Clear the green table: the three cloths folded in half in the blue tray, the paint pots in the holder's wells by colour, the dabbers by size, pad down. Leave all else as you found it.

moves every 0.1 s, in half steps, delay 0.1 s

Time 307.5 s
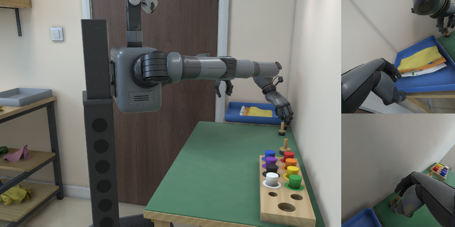C515 R635600603529596507523500403029t517525624i526570625m506570624r487540566e556536560 L575584671517598504404517477037t517480624i526427625m506427625r485427621e463571695

R500500500t500501500
Rt501505499i500498499m500498499r500500499
Rt500502500i500498500m500498500r500500501
Rt500501500i500499500m500499500r500500501
Rt500504499i500498500m500498500r500500499
Rt500501500i500499500m500498500r500501500
Rt500501500m500499500r500500499
Rt500504499i500498499m500498499r500500498
Rt500502500i500496500m500496500r500500501
Rt500502501r500500501
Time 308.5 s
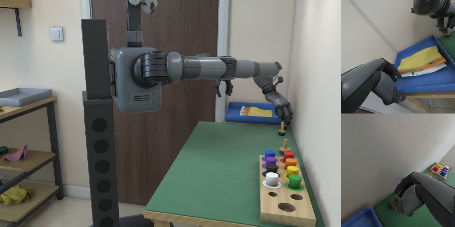C515 R635600603529596507523500403019t517530623i525566624m506566624r487540565e556536560 L575584672517598504404517477037t517480624i526427625m506427625r485427621e463571695

Rt500501501m500497501
Rt500503500i500496500m500496500
Rt500504500m500495500
Rt500504500i500496500m500495500
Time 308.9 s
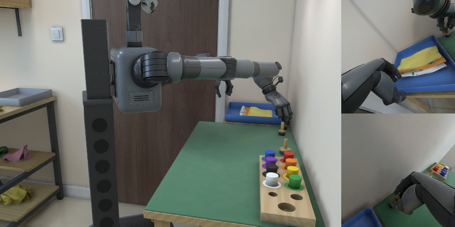C515 R635600603529596507523500403013t517532623i525562624m506561624r487540566e556536560 L575584672517598504404517477037t517480624i526427625m506427625r485427621e463571695

Rt500504500i500496500m500495500
Rt500504500i500496500m500495500
Rt500499500i500501500m500495500
Rt500503499i500499499m500500499
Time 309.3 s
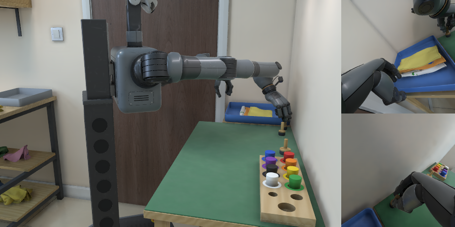C515 R635600603529596507523500403006t517534624i525559625m506555625r487540566e556536560 L575584671517598504404517477037t517480624i526427625m506427625r485427621e463571695

Rt501508498i500497499m500499498r500500498
Rt501507498m500500499r500500497
hold
Rm500498500r500500497
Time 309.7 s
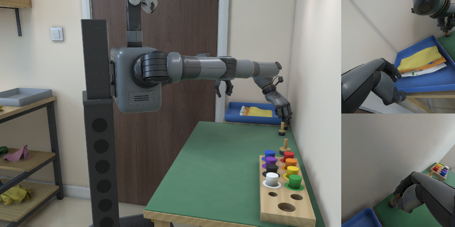C515 R635600603529596507523500403005t517536623i525560625m506555624r487540564e556536560 L575584671517598504404517477037t517480624i526427625m506427625r485427621e463571695

Rt500504499r500500497
hold
Rm500499499r500501498
hold
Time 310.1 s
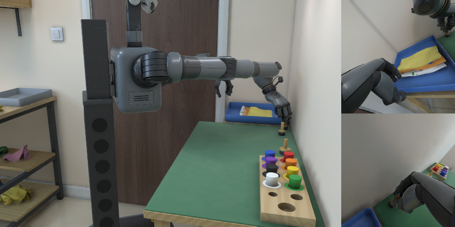C515 R634600603529596507523500403005t517536623i525559625m506555624r487540561e556536560 L575584671517598504404517477037t517480624i526427625m506427625r485427621e463571695

hold
Rt501506499i500496499r500501498
Rm500498500
Rt501506498
Rm500498499
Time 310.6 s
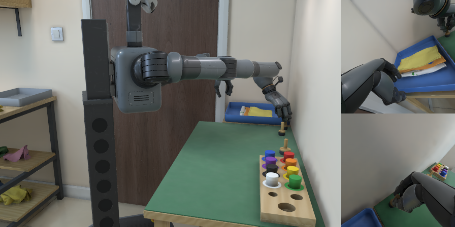C515 R635600603529596507523500403005t517536624i525559625m506555624r487542559e556536560 L575584671517598504404517477037t517480624i526427625m506427625r485427621e463571695

R501498498t501506498
R500492500i500495498
R498484499m500498499r500500499
R496474500
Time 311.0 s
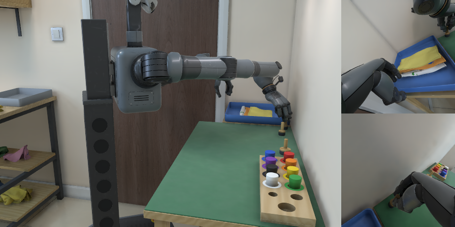C515 R635599603529596507523500403004t517536623i525559625m506555624r487542558e556536560 L575584672517598504404517477037t517480624i526427625m506427625r485427621e463571695

R496464500
R495452502
R494442499
R490434493
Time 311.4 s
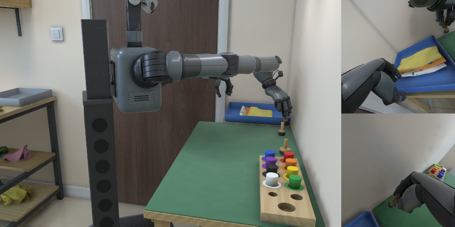C515 R634593603529596507523500403004t517536623i525559624m506555624r487542557e558532557 L575584671517598504404517477037t517480624i526427625m506427625r485427621e463571695

R484444473
R475470443500502500500
R471490419499504502500t501507498r500501499
R469500412
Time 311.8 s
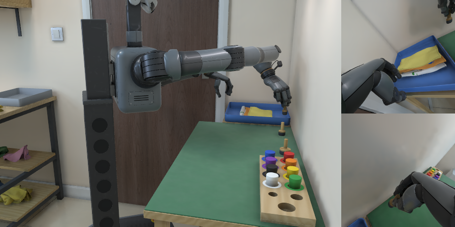C515 R630581597529595506523500403004t517536623i525559624m506555624r487542557e562525545 L575584672517598504404517477037t517480624i526427625m506427625r485427621e463571695

R469502412499504502500
R467502413
R467502413497504501500
R468504414498504504500e487482417
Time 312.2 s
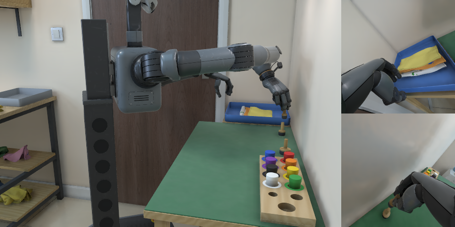C515 R623581578529596506521500402004t517536623i525559624m506555624r486543557e563522523 L575584672517598504404517477037t517480624i526427625m506427625r485427621e463571695

R469504412498504504500e482480422
R469502412499504502500e478486422
R467502413499504502500e472488422
R467502413497504501500
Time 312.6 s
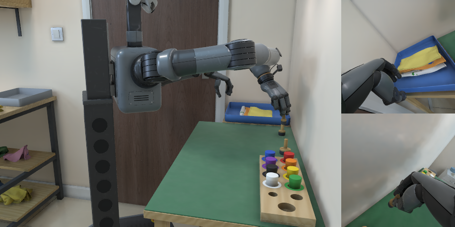C515 R616581559528596504518499402004t517536623i525559624m506555624r486543557e559519505 L575584672517598504404517477037t517480624i526427625m506427625r485427621e463571695

R468502414497504503500
R468502414498504504500
R468500414499504502500
R468500414499504502500
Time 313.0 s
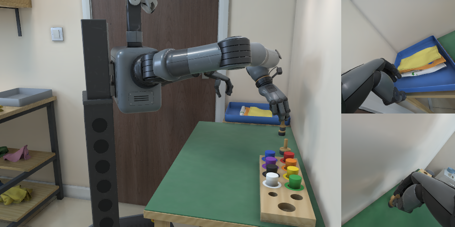C515 R609582540527596502516498401004t517536623i525559624m506555624r486543557e551516489 L575584672517598504404517477037t517480624i526427625m506427625r485427621e463572695

R468502414
R468502414497504501500
R468500414497504501500
R467500413499504502500
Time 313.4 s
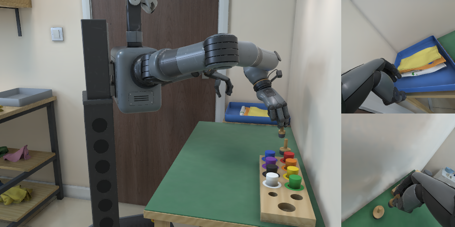C515 R602582521526596501513498401004t517536623i525559624m506555624r486543557e539514475 L575584671517598504404517477037t517480624i526427625m506427625r485427621e463572695

R468502415499504502500
R468502414497504501500
R468500414497504501500
R467500413499504502500
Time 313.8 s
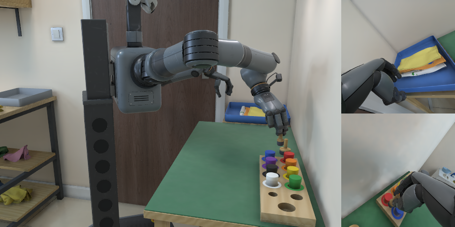C515 R596582505526597500511497401004t517536623i525559624m506555624r486543557e523512465 L575584671517598504404517477037t517480624i526427625m506427625r485427621e463572695

R467500413499504502500
R468500414
R468502415497504501500
R468500415
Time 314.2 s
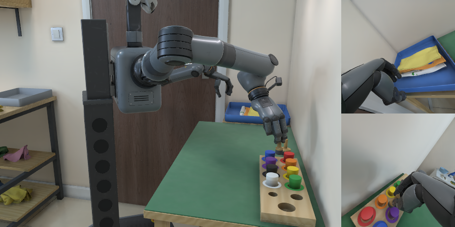C515 R588582483525597499508497400004t517536623i525559624m506555624r486543557e505509460 L575584671517598504404517477037t517480624i526427625m506427625r485427621e463571695

R469500416499504502500
R471500419
R471502423498504499500e443496501
R473500429
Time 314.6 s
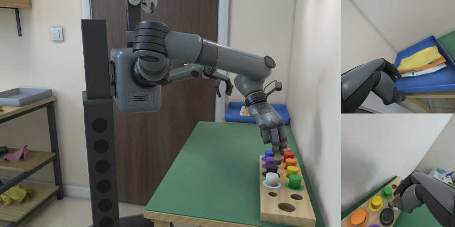C515 R581583465524597497506496400004t517536623i525559624m506555624r486543557e491506459 L575584671517598504404517477037t517480624i526427625m506427625r485427621e463571695

R476500437499502502500
R478500442499502502500
R483506451
R486514459500502500500
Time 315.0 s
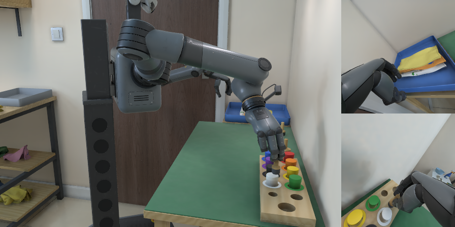C515 R575583451523597496504495400004t517536623i525559624m506555624r486543557e482505460 L575584671517598504404517477037t517480624i526427625m506427625r485427621e463571695

R490520469
R494526484
R496528494
R499524497
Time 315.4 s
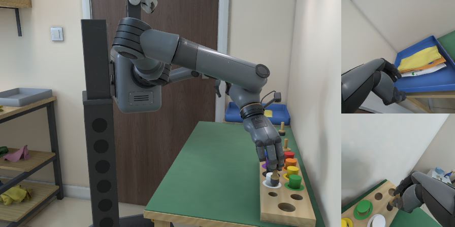C515 R573587444523597496503495400004t517536623i525559624m506555624r486543557e480504461 L575584671517598504404517477037t517480624i526427625m506427625r485427621e463571695

R499516497
R500508500
hold
hold
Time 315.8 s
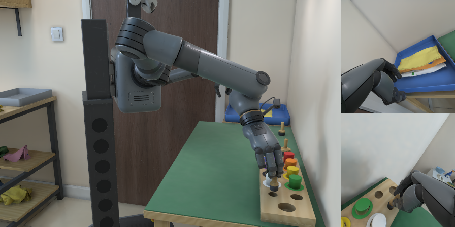C515 R573591444523597496503495400004t517536623i525559624m506555624r486543557e482504461 L575584671517598504404517477037t517480624i526427625m506427625r485427621e463571695

hold
R500502500
R500504500
hold
hold
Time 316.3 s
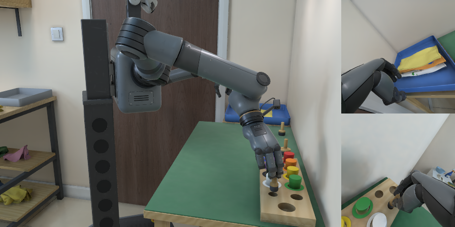C515 R573592444523597496503495400004t517536623i525559624m506555624r486543557e482505461 L575584671517598504404517477037t517480624i526427625m506427625r485427621e463571695

R500500500t502507498i499494498m500499500
hold
hold
R500502500499500502500t502506498i500495499
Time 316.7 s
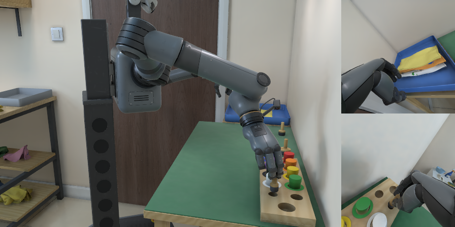C515 R573592444523597496503495400004t517536623i525559624m506555624r486543557e482505461 L575584671517598504404517477037t517480624i526427625m506427625r485427621e463571695

R500504500498500504500t502505499m500501500r500499501
R503504499498500504500
R502504501498500504500t501505499r500499502
R500504500498500505500m500499500
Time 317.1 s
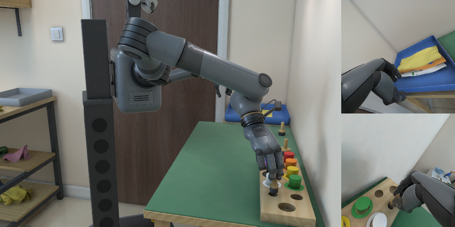C515 R573592444521598495503494400005t518536624i525559625m506555624r487542557e484505460 L575584671517598504404517477037t517480624i526427625m506427625r485427621e463571695

hold
R500502500499500502500
R500504500
R500504500
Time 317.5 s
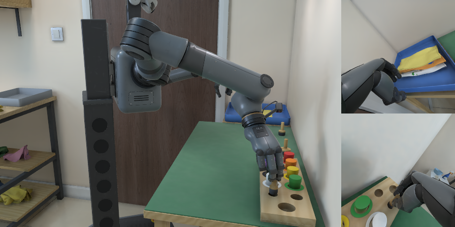C515 R573593444519598494503493400005t517536624i525559625m506555625r487542559e485505460 L575584671517598504404517477037t517480624i526427625m506427625r485427621e463571695

hold
R500502500
R500504500
R500504500
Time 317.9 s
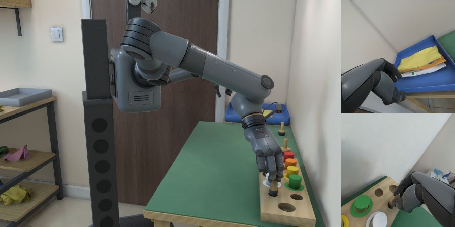C515 R573594444519598494503493400005t517536624i525559625m506555625r487542559e486505460 L575584671517598504404517477037t517480624i526427625m506427625r485427621e463571695

R500504500
R500504500
R500504500
hold
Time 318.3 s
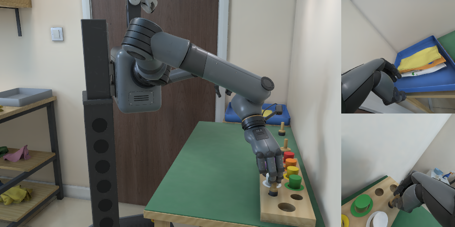C515 R573595444519598494503493400005t517536624i525559625m506555625r487542559e486505460 L575584671517598504404517477037t517480624i526427625m506427625r485427621e463571695

hold
hold
R500504500e499508497
R500506500
R500508500
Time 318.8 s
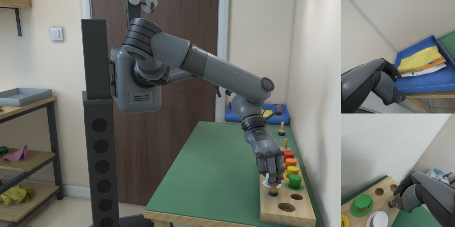C515 R573595444519598494503493400005t517536624i525559625m506555625r487542559e487506460 L575584671517598504404517477037t517480624i526427625m506427625r485427621e463571695

R500508500
R500508500t500505498
R500508500
R500506500
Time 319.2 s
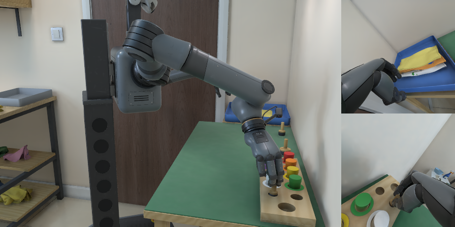C515 R573597443519598494503493400005t517536624i525559625m506555625r487542559e487506460 L575584671517598504404517477037t517480624i526427625m506427625r485427621e463571695

R500504500
hold
R499502502
hold
